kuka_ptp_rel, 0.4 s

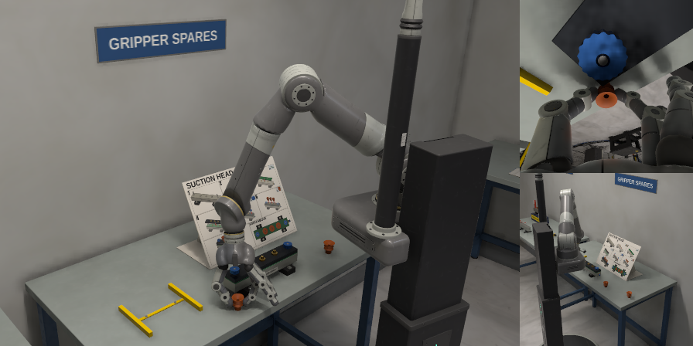R joints -74 48 -11 114 37 36 131, 196 443 883, -24 4 -97, -43 -90 7, 25, tips 0 -26 175, 30 107 170, 0 23 177, -30 106 171. Torso joints 888. Base. Camera -958 1033 1799, 81 -46 -37, -48 -88 3

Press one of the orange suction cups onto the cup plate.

PTP_REL {A1 -1.98, A2 -9.02, A3 -4.58, A4 3.49, A5 -6.86, A6 6.83, A7 1.76}
GRIP(9.6)
SET_index({index_x 0.0, index_y -4.9, index_z 2.5})
SET_middle({middle_x 0.0, middle_y -1.1, middle_z 0.2})
SET_ring({ring_x 0.0, ring_y -2.9, ring_z 1.5})
